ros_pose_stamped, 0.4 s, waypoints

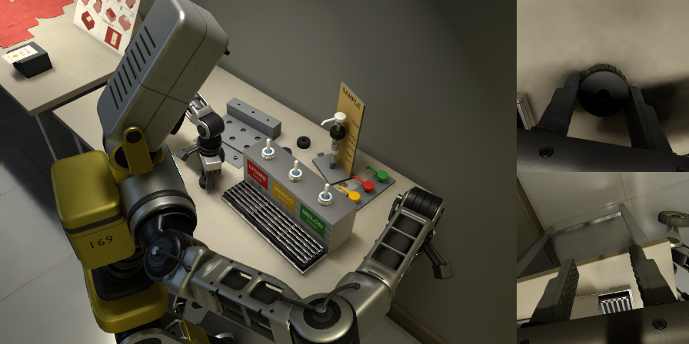R 449 -340 243, 0 0 -100, -96 -29 0, 50. L 241 265 22, -13 1 -99, 7 100 0, 43. Base. Camera -2 -694 1062, 28 64 -72, 92 -40 0
right_pose: {position: {x: 0.4493, y: -0.3401, z: 0.2433}, orientation: {x: 0.805, y: -0.594, z: 0.000, w: 0.002}}
right_gripper: {position: 0.0496}
left_pose: {position: {x: 0.2411, y: 0.2645, z: 0.0221}, orientation: {x: -0.034, y: -0.997, z: -0.004, w: 0.067}}
left_gripper: {position: 0.0433}
base: {forward: 0.0000, left: 0.0000, turn_left: 0.000}

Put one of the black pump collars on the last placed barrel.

right_pose: {position: {x: 0.4492, y: -0.3402, z: 0.2434}, orientation: {x: 0.805, y: -0.594, z: 0.000, w: 0.002}}
left_pose: {position: {x: 0.2986, y: 0.2324, z: 0.1506}, orientation: {x: 0.055, y: -0.996, z: 0.002, w: 0.064}}
left_gripper: {position: 0.0408}
base: {forward: -0.0001, left: 0.0000, turn_left: 0.000}
